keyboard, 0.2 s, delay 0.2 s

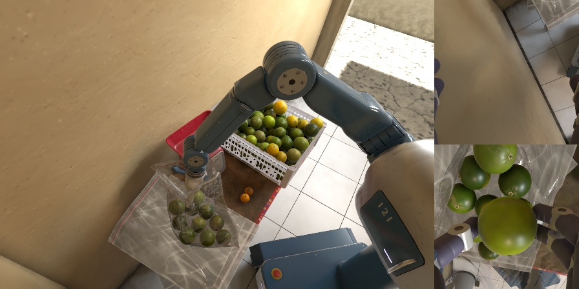R -36 823 415, -1 100 -9, 34 9 94, 49, tips 0 -33 145, 12 33 147, -12 32 147. L 47 427 -69, -38 91 17, 87 28 42, 126, tips 0 75 145, 12 -74 147, -12 -74 147. Camera 960, 3 79 62, 100 -4 0

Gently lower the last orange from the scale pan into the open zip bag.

R> f19 s5 q3 x15
